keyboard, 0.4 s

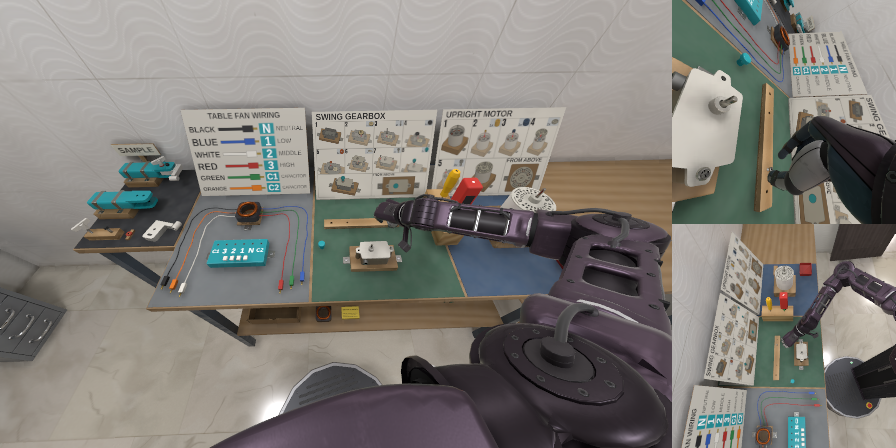R 151 543 426, 21 92 33, -81 -2 59, 9, tips 13 24 104, 13 55 105, 5 37 62, -8 34 55, -18 33 49. Base. Head -17 52. Camera 1449, 0 79 61, 100 0 0

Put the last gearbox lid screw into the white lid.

> a5 f17 w42 k2 e8
